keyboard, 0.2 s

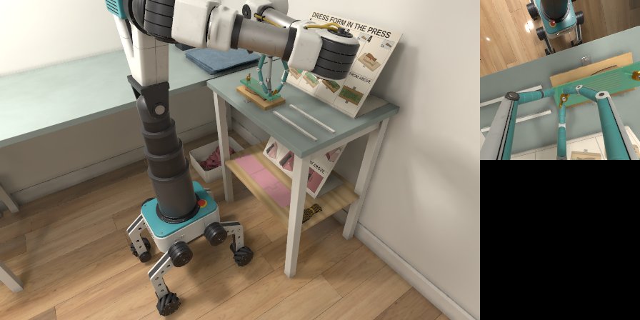R 94 518 1038, 0 100 0, 26 0 96, 28, tips 0 -20 199, 18 4 199, -18 16 200. Base. Camera 1382, -3 63 77, 100 5 0

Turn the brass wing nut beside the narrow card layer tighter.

> q5 x1 index 0 2 0 middle 0 -2 0
